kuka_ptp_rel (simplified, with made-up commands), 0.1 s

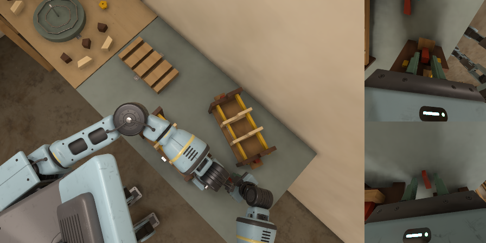R joints 89 33 -78 76 93 -72 -60, 561 -141 22, -5 42 -91, -99 -12 0, 41. L joints 120 -3 -107 76 -78 85 -5, 473 -42 120, -3 16 -99, -99 -16 0, 30. Torso joints 453. Base. Camera 385 -32 1137, 14 19 -97, 81 -59 0

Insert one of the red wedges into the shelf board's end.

R: PTP_REL {A1 -0.04, A2 -0.15, A3 0.00, A4 -0.23, A5 0.00, A6 0.03, A7 -0.11}
R: GRIP(41.8)
L: PTP_REL {A1 0.73, A2 1.07, A3 1.29, A4 0.73, A5 0.79, A6 -0.20, A7 0.87}
L: GRIP(34.7)
